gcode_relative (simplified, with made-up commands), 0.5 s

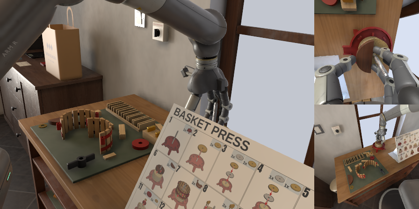R 703 200 951, 12 3 -99, 94 32 13, 77, tips 0 -42 172, 30 26 181, 0 59 178, -30 26 181. Base. Camera 345 -508 1316, 25 89 -38, 97 -26 3

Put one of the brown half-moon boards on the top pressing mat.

G91 G1 X4.7 Y1.6 Z-9.9 A0.4 B-1.4 C0.1 S62.3
